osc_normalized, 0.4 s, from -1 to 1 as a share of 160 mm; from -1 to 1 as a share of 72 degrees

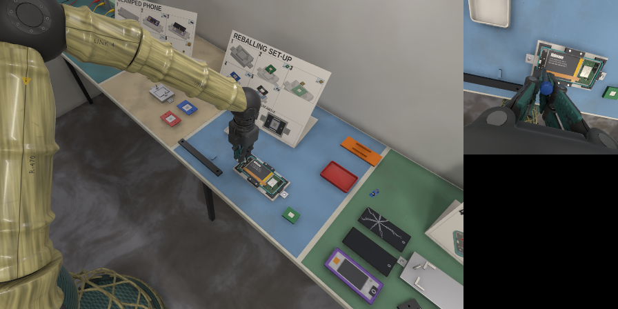R 720 -338 101, 0 0 -100, -36 -93 0, 8. Base. Camera 218 -550 856, 52 26 -81, 44 -90 -1

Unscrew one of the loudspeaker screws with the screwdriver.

[-0.001, -0.001, -0.006, 0.000, 0.000, 0.035, 0.90, 0.000, 0.000, 0.000]
